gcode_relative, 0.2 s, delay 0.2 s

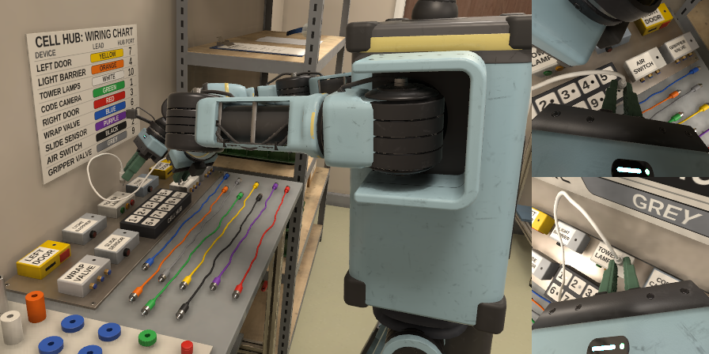R 693 -56 92, 41 49 -77, 76 -65 -1, 12. L 575 -124 88, 56 -31 -77, -48 -88 1, 12. Base. Camera -64 846 546, 35 -86 -36, -91 -40 6

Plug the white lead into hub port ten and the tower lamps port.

T1 G91 G1 X0.2 Y0.0 Z-0.5 A0.0 B0.0 C0.0 S0.0
T2 G91 G1 X0.5 Y-0.3 Z-1.1 A0.0 B0.0 C0.0 S0.0
